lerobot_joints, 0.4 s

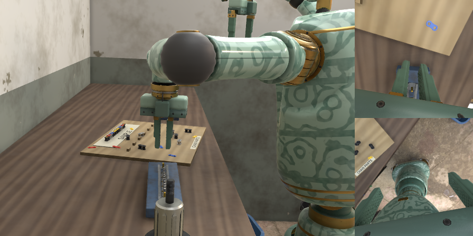R joints 142 33 -95 106 -92 120 -146, 394 -118 1172, 0 0 -100, 0 -100 0, 110. L joints 121 85 -116 136 119 -102 23, 344 347 913, -1 0 -100, -87 -50 1, 16. Torso joints 265. Camera -229 1091 1205, 57 -79 -23, -81 -59 5
{"right_j1.pos": 142.2, "right_j2.pos": 32.6, "right_j3.pos": -94.8, "right_j4.pos": 106.3, "right_j5.pos": -92.4, "right_j6.pos": 120.0, "right_j7.pos": -146.3, "right_grip.pos": 100, "left_j1.pos": 120.6, "left_j2.pos": 84.8, "left_j3.pos": -115.8, "left_j4.pos": 135.9, "left_j5.pos": 119.1, "left_j6.pos": -102.4, "left_j7.pos": 22.7, "left_grip.pos": 15, "t1.pos": 265.2}

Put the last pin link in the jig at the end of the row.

{"right_j1.pos": 142.3, "right_j2.pos": 32.6, "right_j3.pos": -94.8, "right_j4.pos": 106.2, "right_j5.pos": -92.3, "right_j6.pos": 120.1, "right_j7.pos": -146.4, "right_grip.pos": 100, "left_j1.pos": 118.7, "left_j2.pos": 62.6, "left_j3.pos": -115.3, "left_j4.pos": 126.7, "left_j5.pos": 118.6, "left_j6.pos": -92.6, "left_j7.pos": 22.2, "left_grip.pos": 15, "t1.pos": 264.4}
